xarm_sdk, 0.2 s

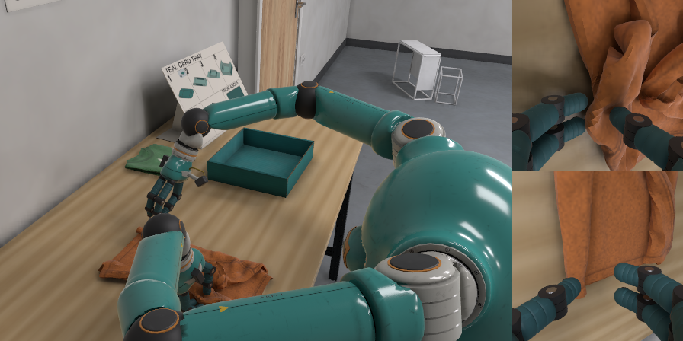R 640 -124 887, 26 40 -88, 9 89 44, 27, tips 0 -23 145, 12 22 147, -12 21 147. L 460 58 832, -11 -37 -92, -29 -87 39, 18, tips 0 19 146, 12 -16 147, -12 -17 147. Base. Camera 157 742 1548, 24 -84 -48, -96 -29 3
right.set_servo_cartesian([640.2, -124.0, 887.4, 153.4, 11.3, 168.8])
right.set_gripper_position(183)
right.move_thumb(0.0, -22.8, 145.5)
right.move_index(11.5, 21.6, 146.8)
right.move_middle(-11.5, 21.5, 146.7)
left.set_servo_cartesian([460.2, 57.6, 832.1, 157.1, -0.6, -18.2])
left.set_gripper_position(124)
left.move_thumb(0.0, 18.7, 145.8)
left.move_index(11.5, -16.5, 146.9)
left.move_middle(-11.5, -17.2, 146.9)
base.move(0.0, 0.0, 0.0)

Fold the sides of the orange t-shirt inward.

right.set_servo_cartesian([640.2, -123.9, 887.2, 153.4, 11.2, 168.8])
right.set_gripper_position(182)
right.move_thumb(0.0, -22.1, 145.4)
right.move_index(11.5, 21.1, 146.6)
right.move_middle(-11.5, 21.7, 146.7)
left.set_servo_cartesian([461.2, 59.1, 835.3, 160.7, -0.7, -17.8])
left.set_gripper_position(171)
left.move_thumb(0.0, 21.4, 145.9)
left.move_index(11.5, -20.9, 146.7)
left.move_middle(-11.5, -21.3, 146.8)
base.move(-0.1, -0.2, 0.0)
